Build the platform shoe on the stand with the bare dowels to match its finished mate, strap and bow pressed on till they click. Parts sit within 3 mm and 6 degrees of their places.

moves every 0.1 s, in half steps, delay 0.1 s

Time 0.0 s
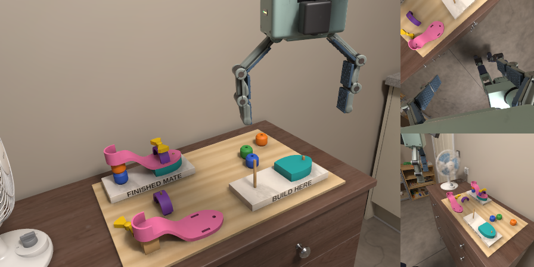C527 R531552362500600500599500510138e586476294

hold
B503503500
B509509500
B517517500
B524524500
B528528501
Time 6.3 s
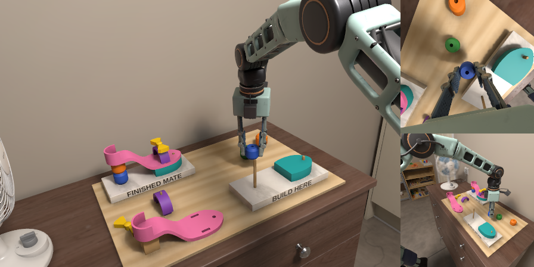C527 R528617454502600510597501476037e547515368

R492436421498498499500
R493440419498496499500
R494452421
R495468430
R496492452
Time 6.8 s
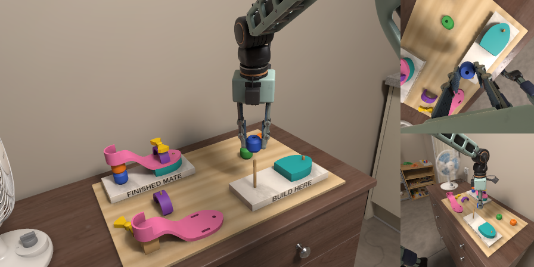C527 R526600433501599510598501478037e550495349

R497510473
R497512490
R499504497
hold
hold
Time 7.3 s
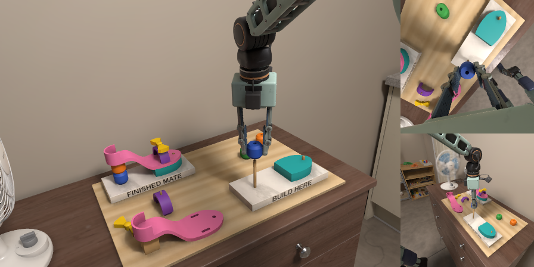C527 R525600426502600509598500478037e550492345

R500508500
R500516500
R500518500
R500516500
R500514500
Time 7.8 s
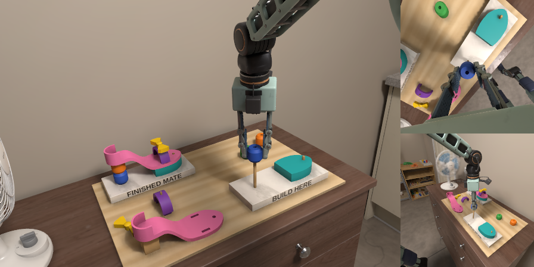C527 R525603426502600509598500478037e550493345

R500518500
R500528500
R500542500
R500552500
R500558500
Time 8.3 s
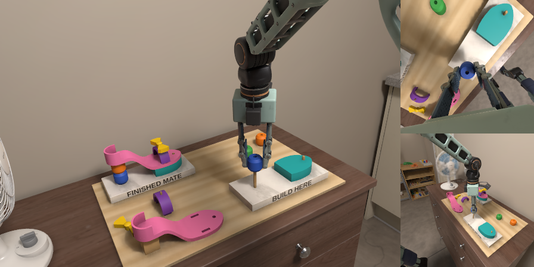C527 R525611426502600509598500478037e549495348

R500554500
R500548500
R500534500
R500520500
R500508500
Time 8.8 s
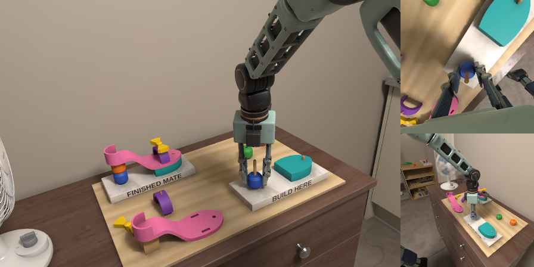C527 R525624426502600509598500478037e546500353

hold
hold
R500500500
R500500500500500500519
hold
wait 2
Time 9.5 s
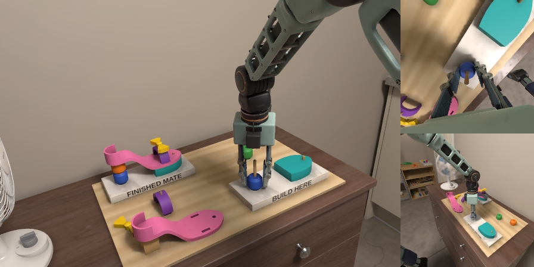C527 R525624426501600509598501478045e546501354

hold
hold
R501478503
R505454510500498500506
R514440533504494501500
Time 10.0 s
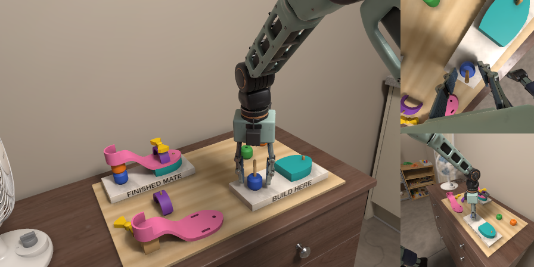C527 R525621427501600509598501479057e546500353

R520440558510490501500
R527458580514484503500
R530476589518478502500
R532494594524474504500
R533502599527472503500
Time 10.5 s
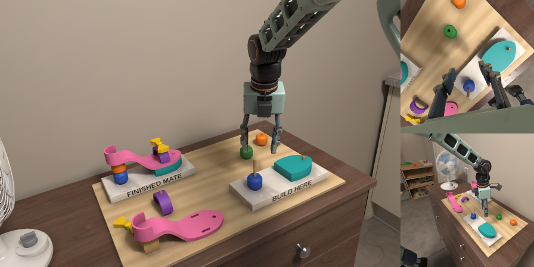C527 R532610445497598521600504494063e552499355

R533504599527472501500
R533506599528472499500
R530512595528476499500
R526518594526478499500
R519528583520482498500
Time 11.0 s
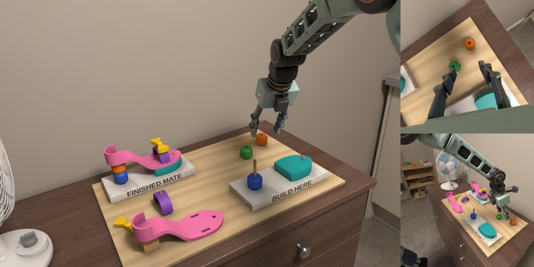C527 R541612472489590542598502520063e562506365

R513534570513488498500
R506534549
R498528529
R496516511502500501500
hold
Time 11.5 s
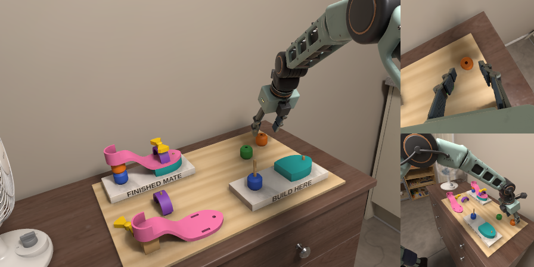C527 R543620486487587548596500527063e566519375

hold
hold
R497516509
R494532517
R492544523
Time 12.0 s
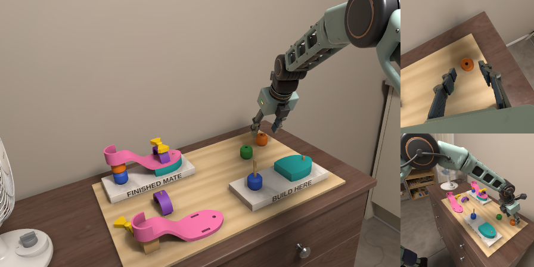C527 R543622487487587548596500527062e566520376

R492540523
R494532517
R496522511
hold
hold
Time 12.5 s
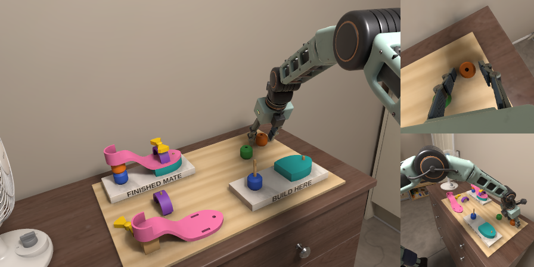C527 R541631492487587548596500527063e564530381

R500498500502500501468
hold
hold
hold
hold
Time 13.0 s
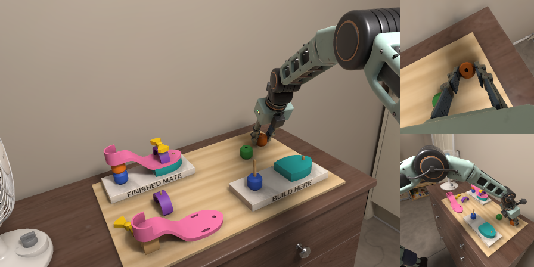C527 R541631492486586549596500527039e565530381

hold
hold
hold
R498478489
R495456473
R488440445500496500500
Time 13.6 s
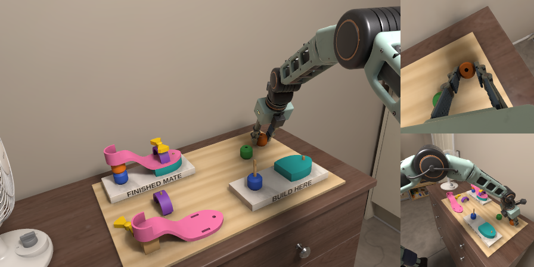C527 R541629491486586549596500527039e565528380

R481442421498492499500
R480446408498492499500
R478452405498490499500
R477456403498490499500
R477458403498490499500
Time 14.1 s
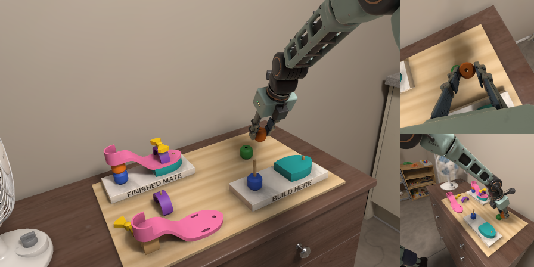C527 R536614471484586548594499533039e566505365

R476456400498488499500
R476456400498488499500
R478458401497490501500
R477462403497490501500
R479472410498492499500
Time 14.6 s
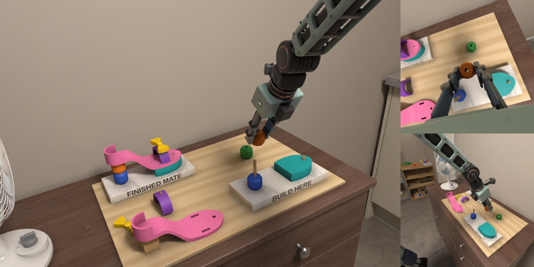C527 R530602444479586547591499542039e568488345

R478484418498494499500
R486504444
R494516470
R495516490
hold
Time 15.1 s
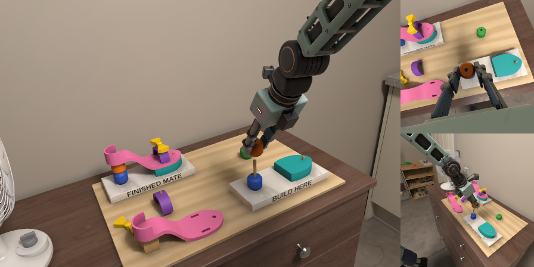C527 R526600426477586545589499546039e568482332

R500500500
hold
hold
hold
R500506500
R500514500
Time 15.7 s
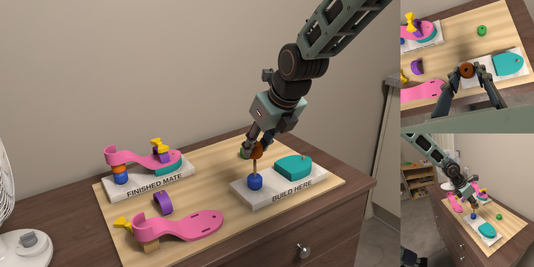C527 R526600425477586545589500546039e568482333

R500518500
R500516500
R500514500
R500516500
R500526500
